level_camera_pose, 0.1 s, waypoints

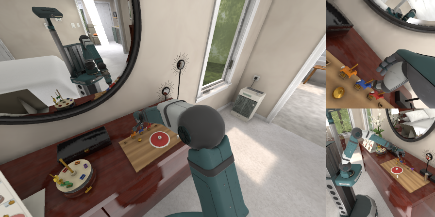R -155 562 576, -2 97 22, -60 -19 78, 27, tips 15 26 124, 21 68 126, 4 67 125. Base. Camera 675, 0 60 80, 100 0 0
R461640394498597522440481578027t500500500i500500500m500500500 B500500500

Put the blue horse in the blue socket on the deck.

R461644394498597523439481577026
